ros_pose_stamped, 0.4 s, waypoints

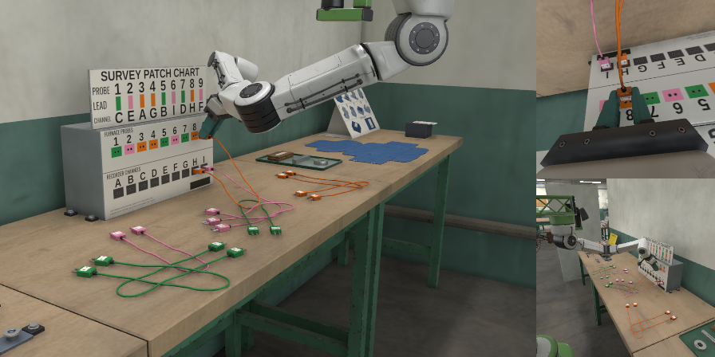R 968 -87 189, 57 0 -82, 0 100 0, 24. Base. Camera -16 1195 449, 50 -83 -24, -86 -52 2
pose: {position: {x: 0.9679, y: -0.0874, z: 0.1887}, orientation: {x: -0.002, y: 0.954, z: 0.000, w: 0.300}}
gripper: {position: 0.0237}
base: {forward: 0.0000, left: 0.0000, turn_left: 0.000}

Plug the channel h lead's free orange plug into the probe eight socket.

pose: {position: {x: 0.9841, y: -0.0875, z: 0.1872}, orientation: {x: -0.007, y: 0.953, z: 0.000, w: 0.304}}
gripper: {position: 0.0138}
base: {forward: 0.0001, left: 0.0000, turn_left: 0.000}
